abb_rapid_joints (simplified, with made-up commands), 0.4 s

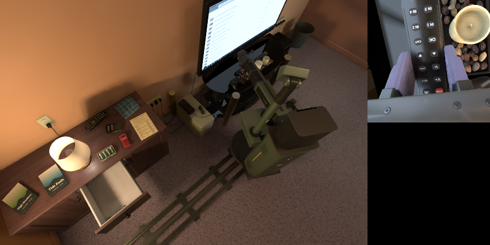R joints -6 105 97 -29 -79 -109, 693 -20 706, 25 -46 -86, -88 -47 0, 42. Torso joints 393. Base. Camera -567 837 2093, 46 -10 -88, -20 -98 1
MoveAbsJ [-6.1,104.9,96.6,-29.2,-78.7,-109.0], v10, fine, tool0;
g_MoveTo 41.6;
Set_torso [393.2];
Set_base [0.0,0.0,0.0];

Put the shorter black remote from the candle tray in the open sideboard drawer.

MoveAbsJ [-5.8,105.4,97.2,-28.3,-78.9,-109.4], v150, fine, tool0;
g_MoveTo 31.7;
Set_torso [441.2];
Set_base [0.1,-0.2,0.0];
